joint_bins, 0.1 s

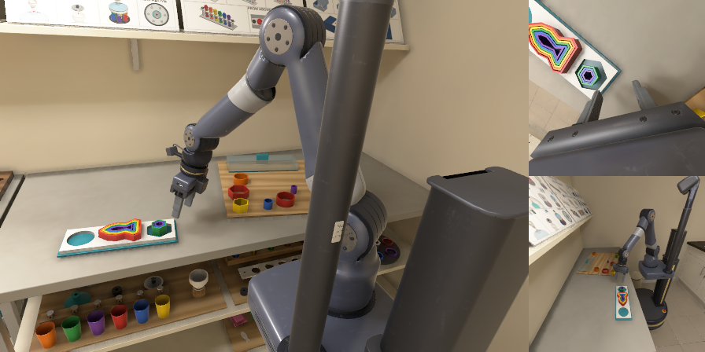R joints -33 33 99 10 34 -25, 434 267 68, 16 22 -96, 77 -64 -2, 57. Torso joints 514. Base. Camera -360 388 558, 82 -37 -44, -38 -92 7

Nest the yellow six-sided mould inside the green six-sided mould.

139 128 127 123 137 129 137 128 128 128 128
